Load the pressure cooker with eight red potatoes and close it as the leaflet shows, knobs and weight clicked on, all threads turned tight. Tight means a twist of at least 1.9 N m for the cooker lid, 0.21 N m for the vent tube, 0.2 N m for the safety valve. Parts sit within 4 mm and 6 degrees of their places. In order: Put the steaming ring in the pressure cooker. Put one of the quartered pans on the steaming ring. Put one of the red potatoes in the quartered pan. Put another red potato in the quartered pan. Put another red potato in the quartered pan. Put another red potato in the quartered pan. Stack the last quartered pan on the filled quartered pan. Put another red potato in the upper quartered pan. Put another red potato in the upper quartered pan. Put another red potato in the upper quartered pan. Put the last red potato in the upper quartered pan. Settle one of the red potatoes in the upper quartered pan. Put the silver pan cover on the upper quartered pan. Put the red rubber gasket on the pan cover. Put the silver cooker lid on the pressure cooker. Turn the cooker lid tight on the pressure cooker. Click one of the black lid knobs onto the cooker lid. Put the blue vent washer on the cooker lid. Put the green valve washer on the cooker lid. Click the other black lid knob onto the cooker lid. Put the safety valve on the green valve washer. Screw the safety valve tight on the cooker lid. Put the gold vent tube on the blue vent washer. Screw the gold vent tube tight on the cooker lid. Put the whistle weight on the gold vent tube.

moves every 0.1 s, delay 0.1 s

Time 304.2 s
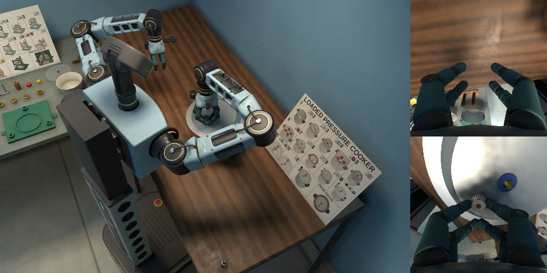C551 R506770482502598482600500509018t518483630i519517631m481504626r481495626e547718428 L452768564500600500528500404039t518528631i519472631m481473631r481527631e379733568

hold
hold
Rt501528486i500457469
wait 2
R499498499t500515494i500475488m500485491r500515491 L499494499
R499497499t500501500i500501500m500499500r500499500 L499490499
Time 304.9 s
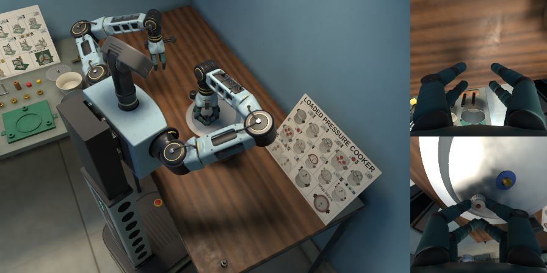C551 R506770482500598482600500502018t518483630i519517631m481504626r481495626e547717427 L452768564500600500528500404039t518528631i519472631m481473631r481527631e379733568

Rt500498500i500502500m500502500r500498500 L499490499
R499497498t500496500i500504500m500504500r500496500
Rt500494499i500504499m500511501r500491501 L500497498
R500496499t501495500i500504499m500513503r500489503
R500482499t501498500i500502499m500512503r500489503
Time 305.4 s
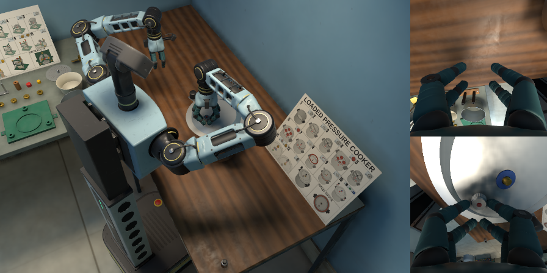C551 R506769482500598482600500502029t518477630i519522631m481511628r481488627e547717427 L452765564500600500528500404039t518528631i519472631m481473631r481527631e379732568

R502465499500501500500t501500501i500501500m500509503r500492503
R511452502501508500500r500494502
R523451506501517501500m500504501
R540467512501529502500
R554485516500538503500e502501489
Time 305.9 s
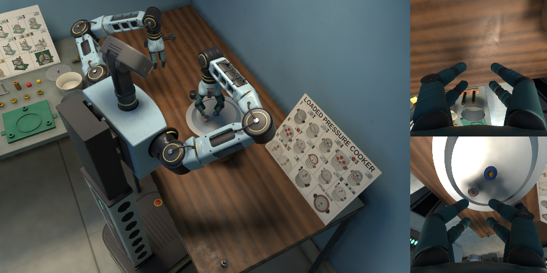C551 R510754483498599483600501491031t519476631i519524631m481522631r481477631e545713426 L452765564500600500528500404039t518528631i519472631m481473631r481527631e379732568

R563500518499544503500e503505492
R567506519498546503500e503506497
R567508519497547503500
R566510519495547504500
R566512519494547504500
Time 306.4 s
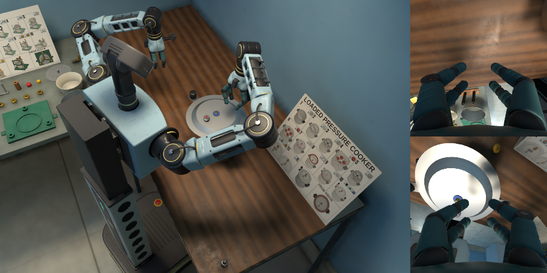C551 R535753492482597487576505435031t519476631i519524631m481523631r481477631e546714423 L452765564500600500528500404039t518528631i519472631m481473631r481527631e379732568

R564516519493544504500
R552533515493536503500
R536553510495525501500
R519572504497514500500e506528506
R508582501e506529500
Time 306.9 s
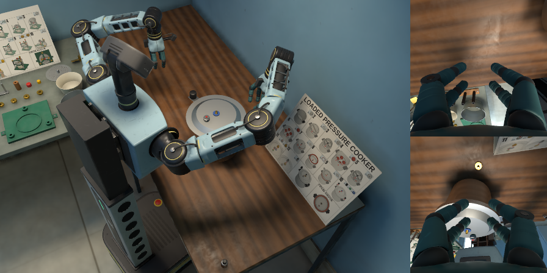C551 R556765499469595490533501405031t519477631i519524631m481523631r481477631e547720432 L452765564500600500528500404039t518528631i519472631m481473631r481527631e379732568

R502586499
R500584498
R500571498
R500555498
R499534498
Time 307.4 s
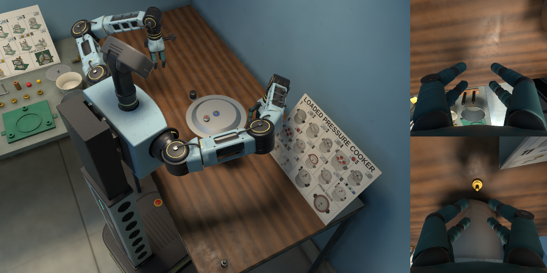C551 R558798499469595490530500404031t519477631i519524631m481523631r481477631e549733432 L452765564500600500528500404039t518528631i519472631m481473631r481527631e379732568

hold
R499505499
hold
hold
hold
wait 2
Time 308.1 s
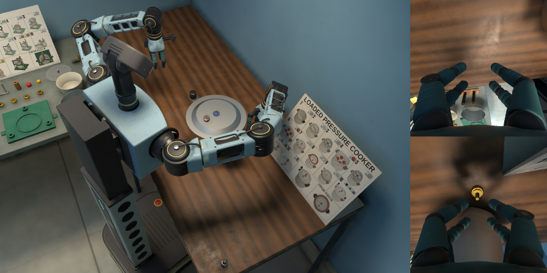C551 R558804499470595491529500404031t519477631i519524631m481523631r481477631e549737433 L452765564500600500528500404039t518528631i519472631m481473631r481527631e379732568

L500499499
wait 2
R499504500t500496500i500503500m500504500r500496500 L500500499
R498508500
R498508500
hold
R499501500
hold
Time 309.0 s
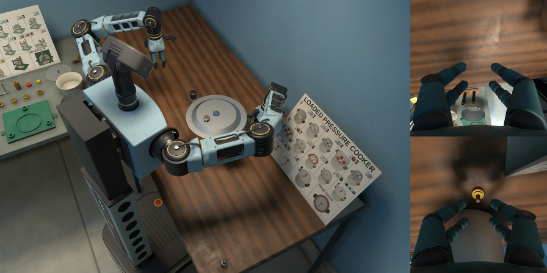C551 R557806499470595491529500404038t519473631i519527631m481527631r481473631e549738433 L452765564500600500528500404039t518528631i519472631m481473631r481527631e379732568

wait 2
R500500499
R499503498
R495515497
R490528496
R489533496e499512500
